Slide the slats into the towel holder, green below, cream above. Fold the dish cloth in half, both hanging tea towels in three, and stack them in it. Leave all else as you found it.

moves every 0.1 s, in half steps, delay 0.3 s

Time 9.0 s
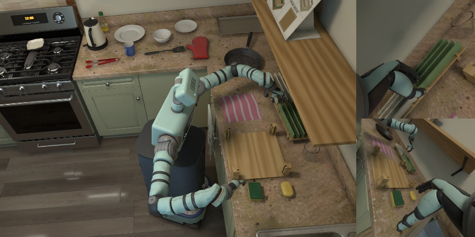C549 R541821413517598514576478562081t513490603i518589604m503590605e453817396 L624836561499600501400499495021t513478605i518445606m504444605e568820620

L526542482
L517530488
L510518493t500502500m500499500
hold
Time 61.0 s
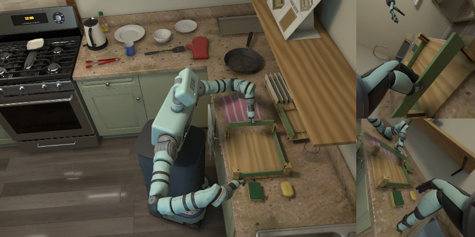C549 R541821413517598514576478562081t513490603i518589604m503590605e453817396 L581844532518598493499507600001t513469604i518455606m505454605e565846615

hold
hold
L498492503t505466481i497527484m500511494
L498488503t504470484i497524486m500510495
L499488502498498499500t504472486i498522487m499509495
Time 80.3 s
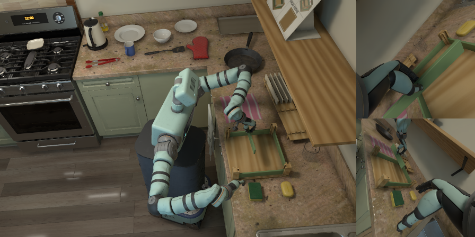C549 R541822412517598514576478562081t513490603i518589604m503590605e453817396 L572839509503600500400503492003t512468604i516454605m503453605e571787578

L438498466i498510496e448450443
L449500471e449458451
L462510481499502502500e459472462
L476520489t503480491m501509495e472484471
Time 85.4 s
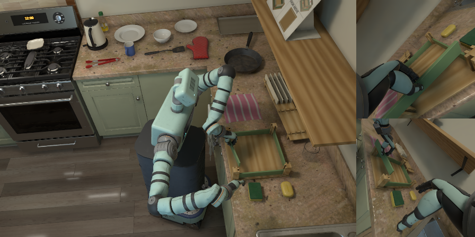C549 R541821412517598514576478562081t513490603i518589604m503590605e453817396 L548845495508600501402508482003t513469604i517453605m503454605e542762549

L499498504500504500500
L498498503497506500500
L498498503497506500500
L499498504499506502500
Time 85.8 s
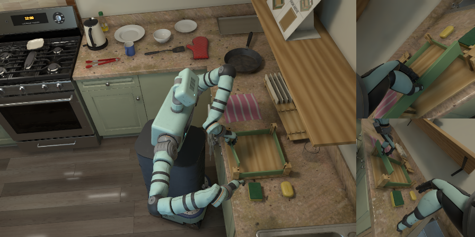C549 R541821413517598514576478562081t513490603i518589604m503590605e453817396 L548845495508600500401508485003t513469604i517453605m503454605e543762550

L500498503499506502500
L500498503497506500500
L499498504497506500500
L498498503500506500500
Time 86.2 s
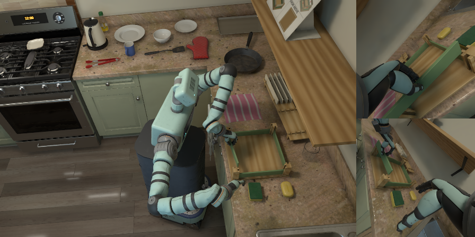C549 R541821412517598514576478562081t513490603i518589604m503590605e453817396 L548845495507600498401507489003t513469604i517453605m503454605e545762551

L498498503500506500500
L499498502497506500500
L500498503497504500500
L499498504499504502500
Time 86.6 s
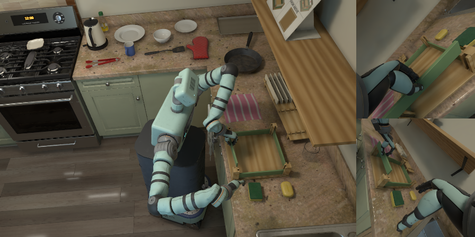C549 R541821412517598514576478562081t513490603i518589604m503590605e453817396 L548845495507600497400507494003t513469604i517453605m503454605e547763553

L499498504499504502500t502479491m501506498
L498500503500504500500
hold
L499498502500502500500
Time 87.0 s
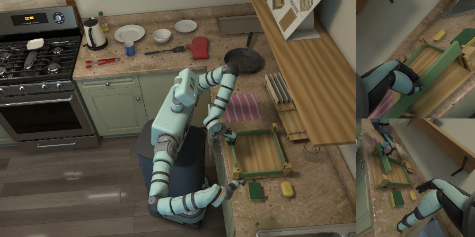C549 R541821412517598514576478562081t513490603i518589604m503590605e453817396 L548845495506600496400506498003t513469604i517453605m503454605e548763554

L500498503
hold
hold
L498498503
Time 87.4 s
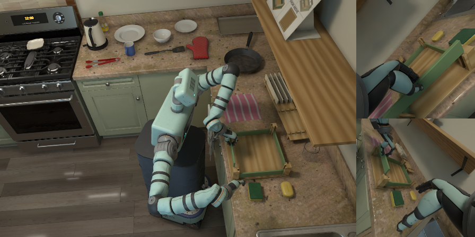C549 R541821412517598514576478562081t513490603i518589604m503590605e453817396 L548846495506600496400506500003t512468604i517453605m504453606e549764555

hold
L499498502
hold
hold
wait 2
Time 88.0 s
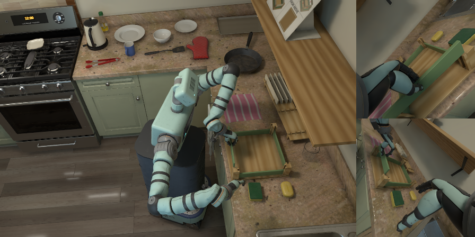C549 R541821412517598514576478562081t513490603i518589604m503590605e453817396 L548846495506600495400506500003t512468604i517453605m504453606e549764555

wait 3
L498498503500498500500
hold
L499496502501498498500
L499496502501496498500
Lt504480491m500507496
L498498503500498500500
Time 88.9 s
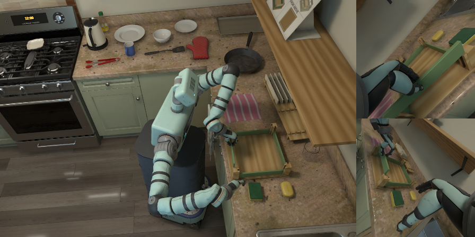C549 R541821412517598514576478562081t513490603i518589604m503590605e453817396 L548846495506600496400506499003t512468604i517453605m504453606e549764554

L498498503501498498500
hold
hold
L499496502
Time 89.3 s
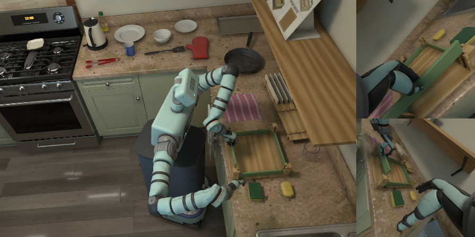C549 R541821412517598514576478562081t513490603i518589604m503590605e453817396 L548846495506600497400506497003t513468604i517453605m503453605e548764553

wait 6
L498498503
hold
L499498504499502502500
hold
hold
hold
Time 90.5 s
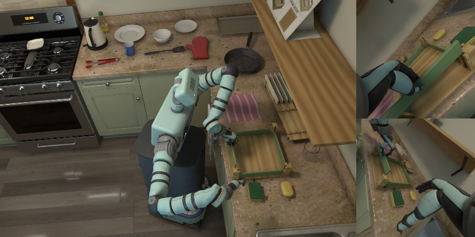C549 R541821412517598514576478562081t513490603i518589604m503590605e453817396 L548846495507600497400507497002t513468604i517453605m503453605e547763552

hold
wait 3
L498498503500502497500
hold
hold
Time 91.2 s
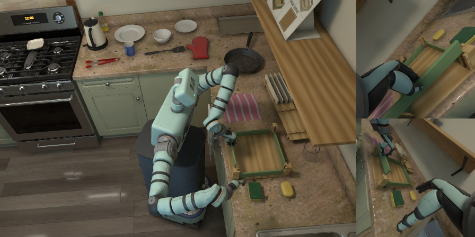C549 R541821412517598514576478562081t513490603i518589604m503590605e453817396 L548846495506600497400506497002t513468604i517453605m503453605e548764553

L499496502
hold
hold
hold
L498498503500502500500
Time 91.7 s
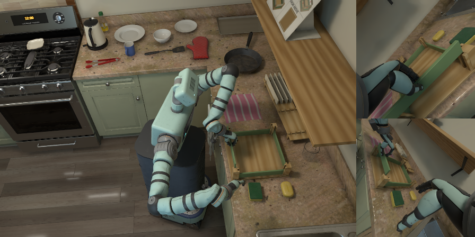C549 R541821412517598514576478562081t513490603i518589604m503590605e453817396 L548846495507600497400507498002t513468604i517453605m503453605e548763553

hold
L498500503
hold
L499502502
L499504502
L498504503
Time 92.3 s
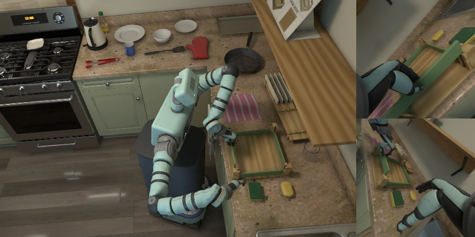C549 R541821412517598514576478562081t513490603i518589604m503590605e453817396 L548847495507600497400507499002t513468604i517453605m503453605e548764553

L499504504
hold
hold
hold
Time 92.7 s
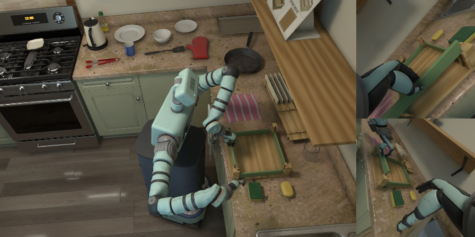C549 R541821412517598514576478562081t513490603i518589604m503590605e453817396 L548848495507600497400507499002t513468604i517453605m503453605e548764552

L499500502
L499504502
L498508503
L498508503
L498508503
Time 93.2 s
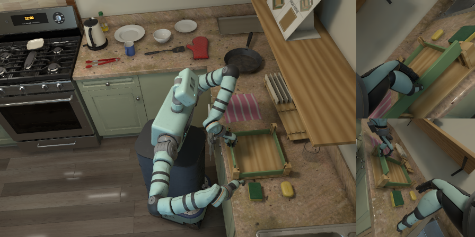C549 R541821412517598514576478562081t513490603i518589604m503590605e453817396 L548849495507600497400507499002t513468604i517453605m503453605e548765552

L498508503
L499508502
L499508502t502480492i499515493m501506497
L498508503
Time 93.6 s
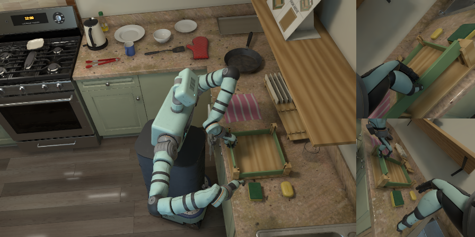C549 R541821412517598514576478562081t513490603i518589604m503590605e453817396 L548851495507600497400507499002t513468604i517453605m503453605e548766550

L499508504
L499508504
L499508504
L499510504
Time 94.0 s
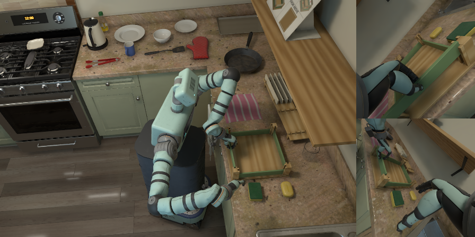C549 R541821412517598514576478562081t513490603i518589604m503590605e453817396 L548854495507600497400507499002t512468604i514453605m504453605e549767549

L499510504
L498510503e496502492
L498510503e491500488
L498508503e492498491
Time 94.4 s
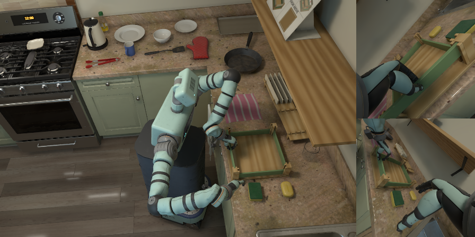C549 R541821412517598514576478562081t513490603i518589604m503590605e453816396 L548856495507600497400507499002t512469604i514454605m504454605e549768548

L498508503e490498490
L498508503e490498490
L498508503i503516493e490496490
L499508504e491500488
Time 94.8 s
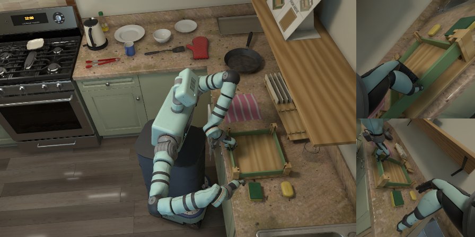C549 R541821412517598514576478562081t513490603i518589604m503590605e453817396 L548859495507600497400507499003t512469604i514454605m504454605e548768546

L498508503e490498490
L496508505e487498488
L498510503e487498488
L499510504e488500486
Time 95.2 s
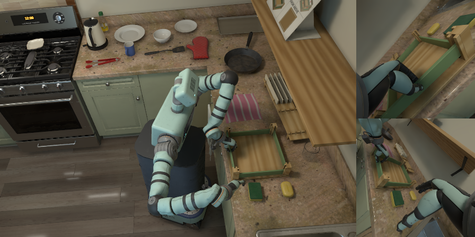C549 R541821412517598514576478562081t513490603i518589604m503590605e453817396 L548861495507600497400507499002t512469604i514454605m504454605e545767544

L498508503e487498488
L498508503t501480491i503516492m500506498e485498486
L498510503e485500486
L498508503e485500486
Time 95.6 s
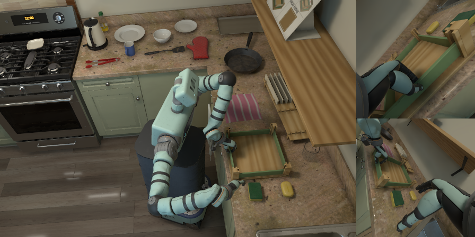C549 R541821412517598514576478562081t513490603i518589604m503590605e453817396 L548864495507600497400507499002t512469604i514454605m504454605e542767541

L499506504e484498488
hold
Li502515493
hold
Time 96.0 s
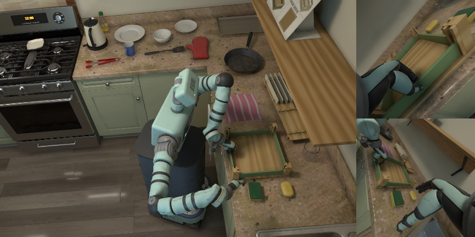C549 R541821412517598514576478562081t513490603i518589604m503590605e453817396 L548867495507600497400507499002t512468604i515454605m503453606e539766539

hold
Lt501486495i503513495m500504498
Lt500496499i501503499m500501500
Lt500501500i499500500m500499500
L499500502t500501500i498499500m500499500
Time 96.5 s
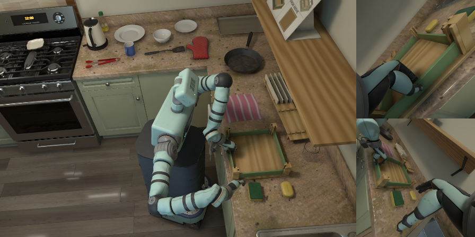C549 R541821412517598514576478562081t513490603i518589604m503590605e453817396 L548867495507600497400507499002t512469604i514454604m503454606e537766538

Lt500502500i499498500m500498500
Lt500502500i499498500m500498500
Lt500503500i499497500m500497500
Li500498500m500496500
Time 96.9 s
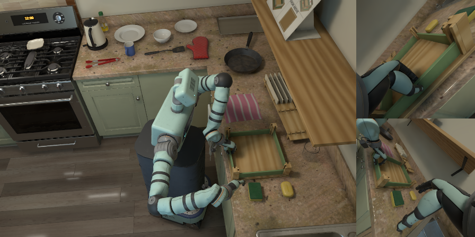C549 R541821412517598514576478562081t513490603i518589604m503590605e453817396 L548867495507600497400507499006t512470604i514452605m503452606e537766538

Li501498500
Lt501501500i502499500
Li503499500m500499499
Li503499500
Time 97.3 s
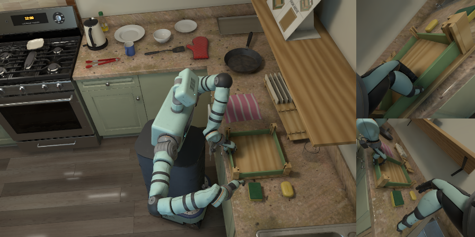C549 R541821412517598514576478562081t513490603i518589604m503590605e453817396 L548867495507600497400507499012t512473604i513449605m503449606e537766538

hold
hold
L498486503
L498474503
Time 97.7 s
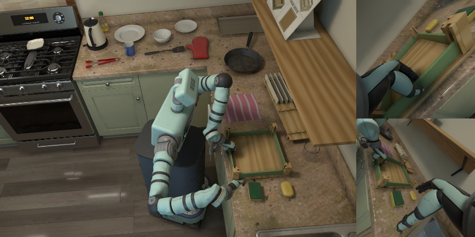C549 R541821412517598514576478562081t513490603i518589604m503590605e453817396 L548867495507600497400507499014t512474604i516448605m503447605e537766538

L498464503
L499454502
L499440502
L501432506
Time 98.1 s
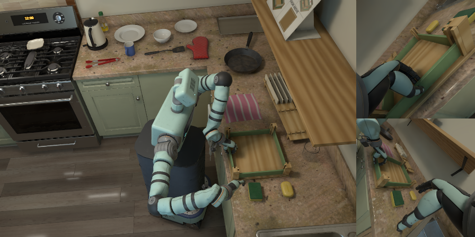C549 R541821412517598514576478562081t513490603i518589604m503590605e453817396 L548865495507600497400507499014t513474604i517448605m503447605e537764539

L514430521
L530438540502498501500
L545462559
L555486569e543502575
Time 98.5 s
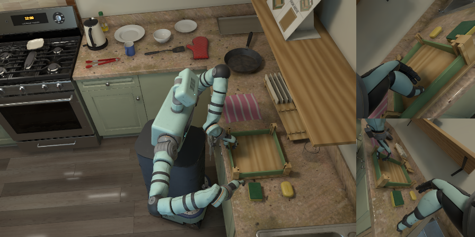C549 R541821412517598514576478562081t513490603i518589604m503590605e453817396 L548852495507600496400507499014t513474604i517447605m503447605e535757547

L559498575500498500500
L561498576502496501500
L558498576
L556498575500498500500
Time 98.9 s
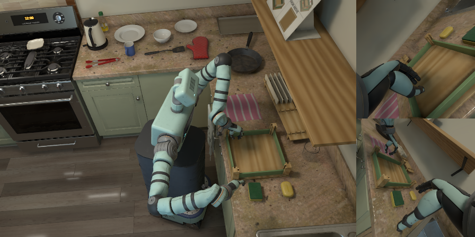C549 R541821413517597514575478562081t513490603i518589604m503590605e454817396 L558844507506600497400506499014t513474604i517447605m503447605e541754564

L556498575500498500500
L559498575502498501500e529538592
L559498575e528550596
L559498575503496500500e514546591
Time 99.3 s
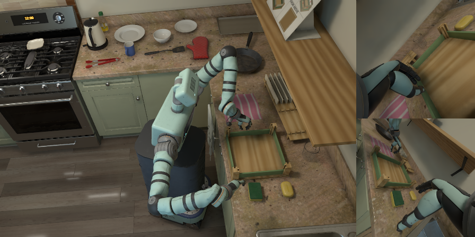C549 R541821412517597514576478562081t513490603i518589604m503590605e453817396 L571844523505600497400505497014t513474604i517447605m503447605e548757584

L559498575e501542581
L557498573500498500500e497548580
L556496575500498500500e494552578
L558496576
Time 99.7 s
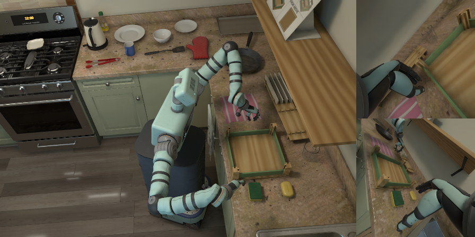C549 R541821413517598514576478562081t513490603i518589604m503590605e453817396 L585844539504600498400504495014t513474604i517447605m503447605e553766606

L559498575500498500500
L559498575502496501500
L559496575
L557496573500498500500
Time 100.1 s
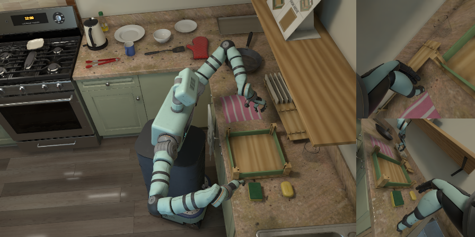C549 R541821413517598514576478562081t513490603i518589604m503590605e453817396 L598844556503600498400503494014t513474604i517447605m503447605e551777623

L557498573500498500500
L557498573
L557496573501498498500
L557496573502496501500
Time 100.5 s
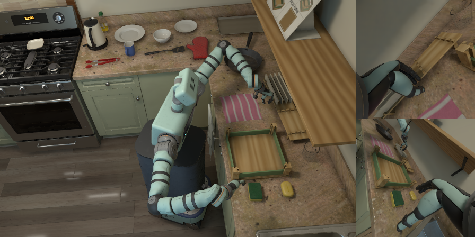C549 R541821413517598514576478562081t513490603i518589604m503590605e453817396 L610844570502600499400502493014t513474604i517447605m503447605e547784633

L557498573
L557498573
L557496573501498498500
L559496572
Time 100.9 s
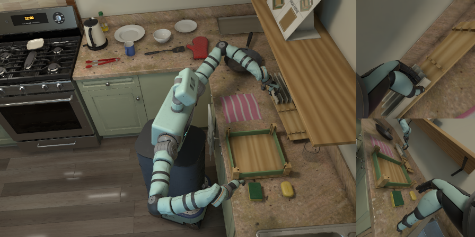C549 R541821413517598514576478562081t513490603i518589604m503590605e453817396 L625844588501600499400501491014t513474604i517447605m503447605e545788636

L559496572500498500500
L555498569
L550504560501498498500
L543510550501498498500
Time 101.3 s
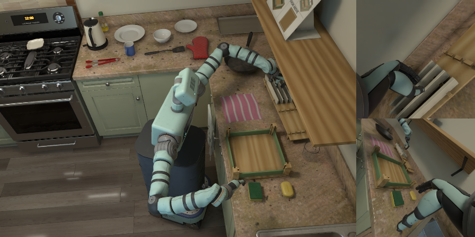C549 R541821413517598514576478562081t513490603i518589604m503590605e453817396 L639844605500600499401500490014t513474604i517447605m503447605e548790635

L524524531
L510534513501498498500
L503532502
L498524499
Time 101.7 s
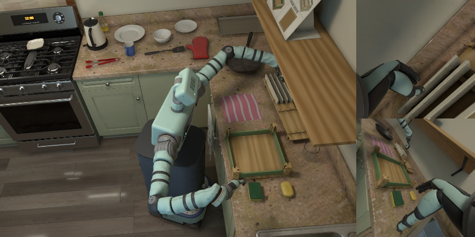C549 R541821413517598514576478562081t513490603i518589604m503590605e453817396 L649845618499600499401499489014t513474604i517447605m503447605e554793630

L497510498500500500500
hold
hold
hold
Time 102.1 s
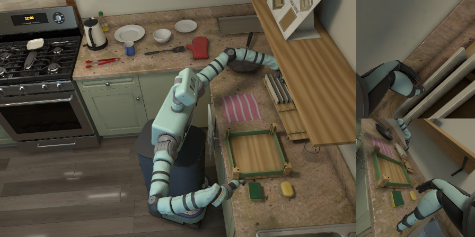C549 R541821413517598514576478562081t513490603i518589604m503590605e453817396 L652853621500600500401500488014t513474604i517447605m503447605e556796630

hold
hold
L497498498
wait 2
L497496500
hold
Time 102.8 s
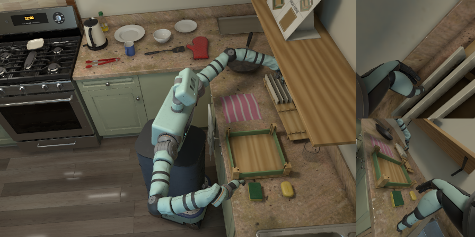C549 R541821413517598514576478562081t513490603i518589604m503590605e453817396 L652853621500600500401500488014t513474604i517447605m503447605e556796629

hold
L497502500
L497506500
L499508502
L499508502
L497508500
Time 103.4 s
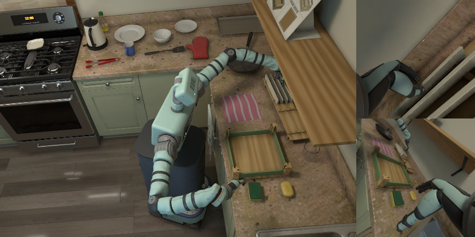C549 R541821413517598514576478562081t513490603i518589604m503590605e453817396 L652854620500600500401500488014t513474604i517447605m503447605e556796629

L497508500
L497508500
L497508500
L499508502
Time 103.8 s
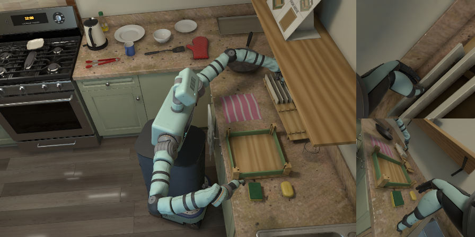C549 R541821413517598514576478562081t513490603i518589604m503590605e453817396 L652857620500600500401500488014t513474604i517447605m503447605e557797629

hold
L497498500
hold
hold
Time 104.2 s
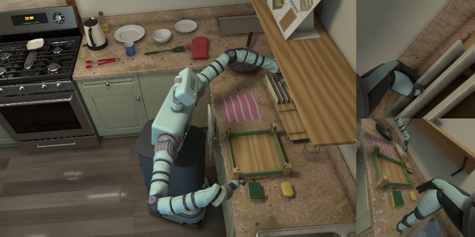C549 R541821413517598514576478562081t513490603i518589604m503590605e453817396 L652859621499600500401499488014t513474604i517447605m503447605e557798629

Lt500497500i500502500m500502500
Lt500495500i500504500m500504500
Lt500495500m500504500
Lt500495500i500504500m500505500
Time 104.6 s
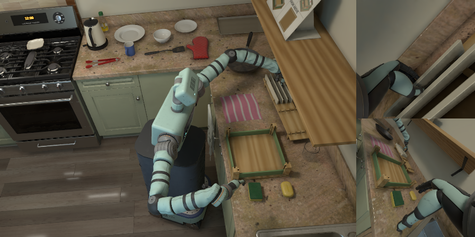C549 R541821413517598514576478562081t513490603i518589604m503590605e453817396 L652859620500600500401500488014t513474604i517448605m503447605e557798629

Lt500495500i500504500m500505500
Lt500499500i501500500m501500500
Lt502483493i500509496m501504497
Lt504469483i499519490m501509494
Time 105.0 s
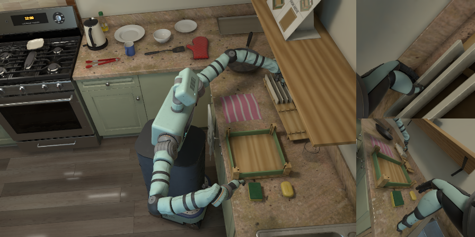C549 R541821413517598514576478562081t513490603i518589604m503590605e453817396 L652859620500600500401500488006t513470605i517451605m503451605e557798629

Lt506462474i498526485m500514492
hold
Lt506464476i499526485m502514493
hold
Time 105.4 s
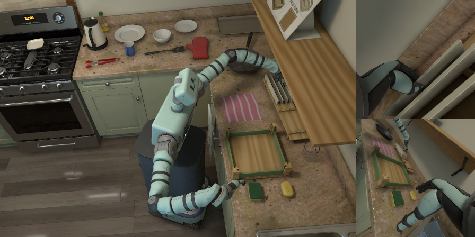C549 R541821413517598514576478562081t513490603i518589604m503590605e453817396 L652859621500600500401500488003t513467604i518452605m504451605e557798629

Lm504514493
hold
hold
L497490500e506494492
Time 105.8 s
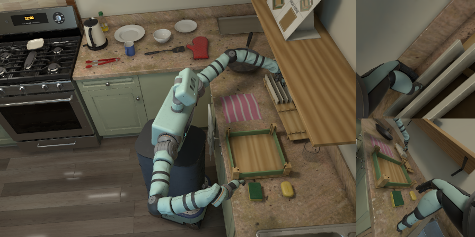C549 R541821413517598514576478562081t513490603i518589604m503590605e453817396 L652859621500600500401500488002t513466604i517452605m504452605e557798629

L497484500
L497478500
L497472500t506464476m496515492
L497464500
